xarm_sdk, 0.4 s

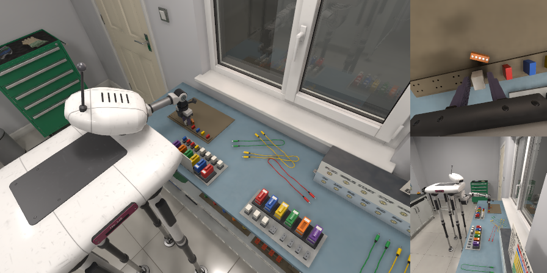R 659 336 43, 1 0 -100, -1 -100 0, 36. Base. Camera 6 -587 1127, 43 51 -75, 67 -73 -10
arm.set_servo_cartesian([658.8, 335.9, 43.1, 179.8, -0.6, -0.8])
arm.set_gripper_position(276)
base.move(0.0, 0.0, 0.0)

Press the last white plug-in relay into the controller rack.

arm.set_servo_cartesian([659.0, 335.7, 40.7, 179.8, -0.6, -0.3])
arm.set_gripper_position(0)
base.move(0.0, 0.1, 0.0)
